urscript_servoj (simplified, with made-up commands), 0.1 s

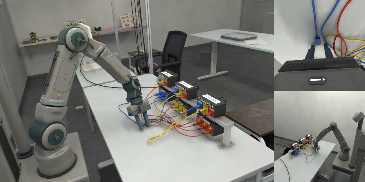R joints -29 25 -13 119 -26 40 114, 489 54 15, 9 -36 -93, 97 24 0, 32. Torso joints 344. Base. Camera 166 -804 609, 30 87 -40, 93 -37 -9
servoj([-0.5124, 0.4435, -0.2318, 2.0798, -0.4487, 0.7015, 1.9809])
rq_move(180)
set_torso([0.344])
set_base([0.000, 0.000, 0.0000])

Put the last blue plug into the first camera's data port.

servoj([-0.5394, 0.4412, -0.2274, 2.0834, -0.4458, 0.7112, 2.0078])
rq_move(192)
set_base([0.000, 0.000, 0.0002])
